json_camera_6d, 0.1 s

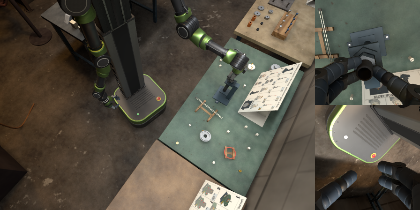R -328 -24 1548, 40 -1 92, -3 -100 0, 30, tips 0 -24 145, 12 23 146, -12 23 146. L 490 -178 1222, -1 40 92, 80 -55 25, 13, tips 0 14 145, 12 -17 146, -12 -16 146. Base. Camera 2042, -2 -40 -92
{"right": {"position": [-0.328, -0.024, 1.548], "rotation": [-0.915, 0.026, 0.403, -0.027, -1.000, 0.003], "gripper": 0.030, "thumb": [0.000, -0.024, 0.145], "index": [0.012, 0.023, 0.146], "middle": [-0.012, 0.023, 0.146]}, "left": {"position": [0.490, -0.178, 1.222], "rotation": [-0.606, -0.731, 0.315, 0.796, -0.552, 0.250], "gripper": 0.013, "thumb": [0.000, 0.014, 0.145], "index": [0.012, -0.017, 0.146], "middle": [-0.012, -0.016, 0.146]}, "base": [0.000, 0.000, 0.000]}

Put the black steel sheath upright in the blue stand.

{"right": {"position": [-0.329, -0.025, 1.548], "rotation": [-0.914, 0.026, 0.404, -0.027, -1.000, 0.003], "gripper": 0.030, "thumb": [0.000, -0.024, 0.145], "index": [0.012, 0.023, 0.146], "middle": [-0.012, 0.023, 0.146]}, "left": {"position": [0.490, -0.178, 1.224], "rotation": [-0.608, -0.729, 0.314, 0.794, -0.554, 0.251], "gripper": 0.001, "thumb": [0.000, -0.005, 0.136], "index": [0.012, 0.000, 0.140], "middle": [-0.012, -0.001, 0.140]}, "base": [0.000, 0.000, 0.000]}
